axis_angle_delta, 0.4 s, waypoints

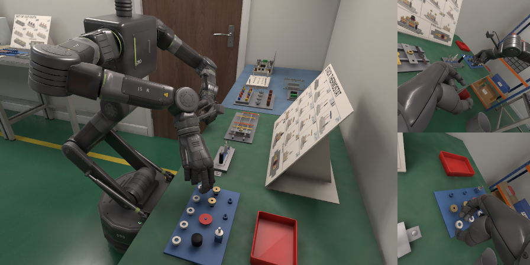R 484 -460 34, 0 0 -100, 63 -78 0, 25, tips 15 27 124, 24 67 125, 6 67 125, -10 40 66, -22 39 60. L 368 -153 70, -42 -88 -21, -90 43 0, 19, tips 15 -23 125, 15 -71 125, 6 -44 74, -10 -40 66, -21 -39 60. Base. Camera 628 -962 491, -25 83 -50, 95 30 1

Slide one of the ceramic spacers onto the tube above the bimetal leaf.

right position: 0.0 0.1 -0.9; gripper: 1.6; thumb: 0.0 0.4 0.0; index: 0.0 -0.5 0.0; middle: 0.0 -0.5 0.0; ring: 0.0 0.0 0.0; little: 0.0 0.0 0.0
left position: 0.0 0.0 0.0; gripper: 2.0; thumb: 0.0 0.0 0.0; index: -0.1 0.0 0.0; middle: 0.0 0.0 0.1; ring: 0.0 -0.1 0.0; little: 0.0 0.0 0.0
base: 0.0 0.0 0.0
